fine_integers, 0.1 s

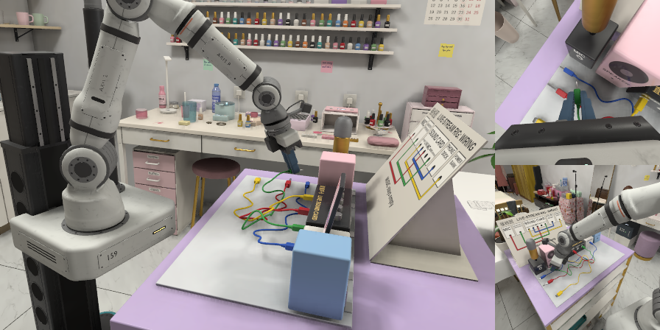R 450 352 79, 23 34 -91, 82 -57 0, 11. Camera 857 -530 412, -50 80 -32, 84 54 3
45008,35218,7905,-25629,-13406,-5503,1075

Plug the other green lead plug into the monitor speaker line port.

45522,34336,7797,-27535,-10162,-5902,0
